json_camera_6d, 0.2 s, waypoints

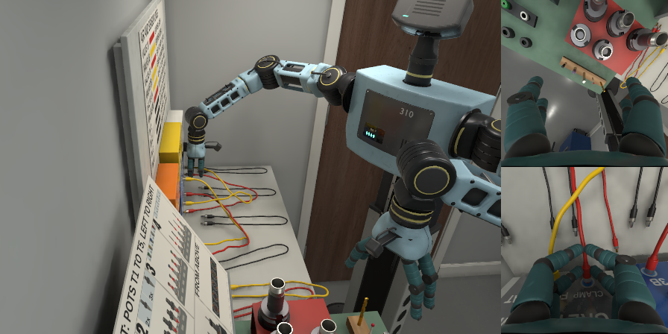R -203 23 1404, -7 87 50, 4 50 -87, 0, tips 19 -9 130, 19 8 130, -19 15 130, -19 -9 130. L 235 193 638, -5 87 50, -60 -43 68, 112, tips 19 66 131, 19 -66 131, -19 -66 131, -19 66 131. Base. Camera 1646, 5 -87 -49
{"right": {"position": [-0.203, 0.023, 1.404], "rotation": [0.997, 0.040, 0.069, 0.040, 0.498, -0.866], "gripper": 0.000, "thumb": [0.019, -0.009, 0.130], "index": [0.019, 0.008, 0.130], "middle": [-0.019, 0.015, 0.130], "ring": [-0.019, -0.009, 0.130]}, "left": {"position": [0.235, 0.193, 0.638], "rotation": [-0.800, 0.260, -0.540, -0.598, -0.425, 0.680], "gripper": 0.112, "thumb": [0.019, 0.066, 0.131], "index": [0.019, -0.066, 0.131], "middle": [-0.019, -0.066, 0.131], "ring": [-0.019, 0.066, 0.131]}, "base": [0.000, 0.000, 0.000]}

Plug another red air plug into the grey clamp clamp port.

{"right": {"position": [-0.218, 0.022, 1.402], "rotation": [0.996, 0.042, 0.074, 0.044, 0.493, -0.869], "gripper": 0.000, "thumb": [0.019, 0.006, 0.123], "index": [0.019, -0.014, 0.117], "middle": [-0.019, -0.009, 0.118], "ring": [-0.019, 0.013, 0.118]}, "left": {"position": [0.233, 0.193, 0.638], "rotation": [-0.800, 0.261, -0.540, -0.597, -0.424, 0.680], "gripper": 0.112, "thumb": [0.019, 0.066, 0.131], "index": [0.019, -0.066, 0.131], "middle": [-0.019, -0.066, 0.131], "ring": [-0.019, 0.066, 0.131]}, "base": [0.000, 0.000, 0.001]}
